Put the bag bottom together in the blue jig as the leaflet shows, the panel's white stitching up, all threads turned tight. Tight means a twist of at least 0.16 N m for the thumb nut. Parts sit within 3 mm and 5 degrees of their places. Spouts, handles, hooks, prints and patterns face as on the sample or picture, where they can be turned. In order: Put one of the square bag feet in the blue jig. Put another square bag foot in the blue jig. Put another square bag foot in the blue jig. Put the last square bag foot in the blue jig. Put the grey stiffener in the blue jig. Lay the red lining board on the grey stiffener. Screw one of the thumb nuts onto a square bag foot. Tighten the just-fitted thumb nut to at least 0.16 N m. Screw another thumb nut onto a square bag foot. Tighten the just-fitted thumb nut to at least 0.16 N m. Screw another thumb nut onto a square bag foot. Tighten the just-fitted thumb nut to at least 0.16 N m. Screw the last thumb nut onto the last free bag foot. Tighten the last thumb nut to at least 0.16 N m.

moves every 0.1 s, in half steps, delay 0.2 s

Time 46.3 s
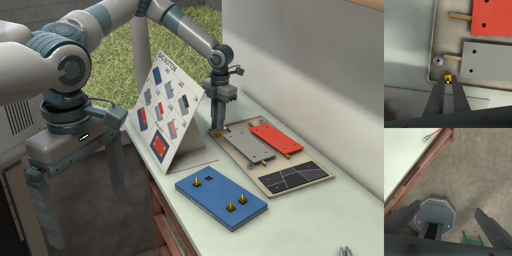C531 R452620380500600500444500417128e386546327 L510697579493600494565500424016e448585612

hold
hold
L498498499500500500484
hold
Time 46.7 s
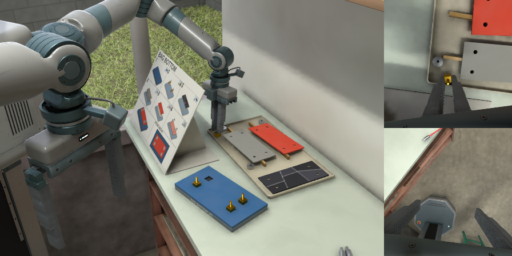C531 R452620380500600500444500417128e385546326 L510698579493600494565500424016e449585612

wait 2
L498496499
L498486499
L498474499
L496456499
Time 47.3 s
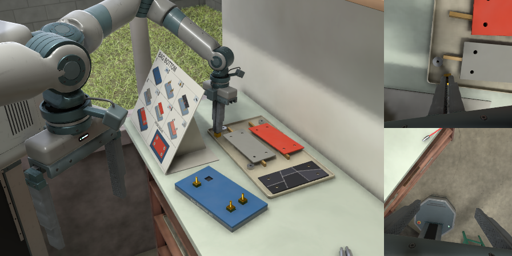C531 R452620380500600500444500417128e385546326 L510698579493600494565500424004e449585611

L498442493
L506428470e488496504
L514424444e507506498
L525436411
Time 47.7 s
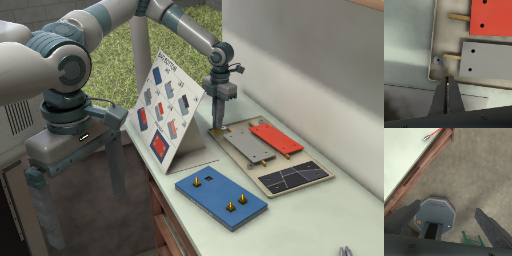C531 R452620380500600500444500417128e386546327 L510693579493600494565500424004e447584612

L535456389
L538476373
L540490368
L536494366498502499500
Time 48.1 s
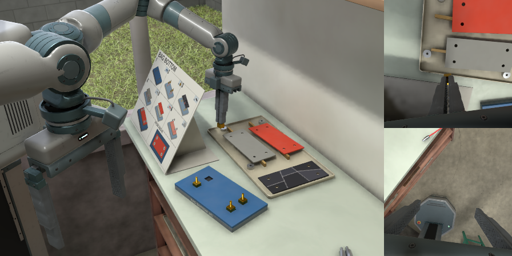C531 R452619380500600500444500417128e386546326 L514683568493600495565500424004e450585611

L532496365
L522496364
L510496362
L486498365
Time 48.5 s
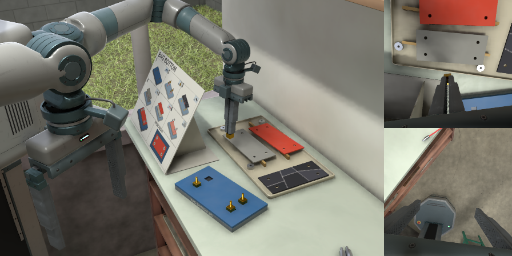C531 R452620380500600500444500417128e386546326 L520682547493600494564500423004e463589604

L461498371
L429498390
L406500410
L397508430498502499500
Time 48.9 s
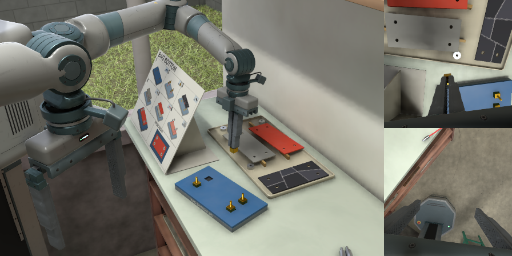C531 R452620380500600500444500417128e386546326 L520682526493600494564500423004e475594596

L402520446
L428532463
L458540480
L480540491
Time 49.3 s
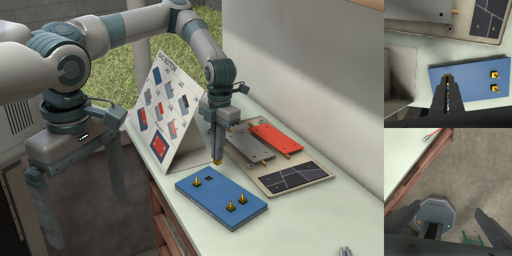C531 R452620380500600500444500417128e386546327 L506684513494600494564499423004e478596593

L492534497
L496522499
hold
hold
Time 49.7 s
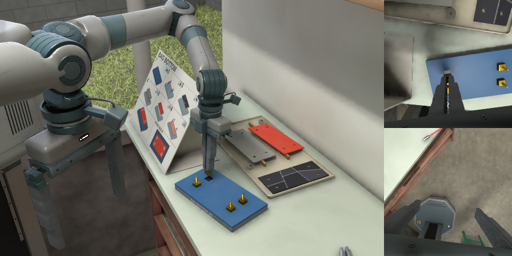C531 R452620380500600500444500417128e386546327 L501690510493600494563499423004e480598592

hold
hold
L497502501502498501500
L497508501
L497514501
